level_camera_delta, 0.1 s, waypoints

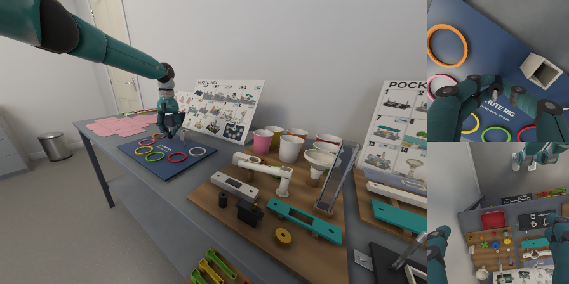R 358 -100 -208, 0 100 0, -70 0 72, 126, tips 0 -75 146, 12 74 147, -12 74 147. L -189 216 591, -3 100 0, 99 2 -15, 8, tips 0 13 145, 12 -12 146, -12 -12 146. Base. Head 46 24. Camera 270, 0 41 91, 100 0 0

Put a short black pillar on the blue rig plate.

R499500500501500499500i500500500m500500500 L500508500501500500492t500489495i500510496m500509497 B500500500 E498500
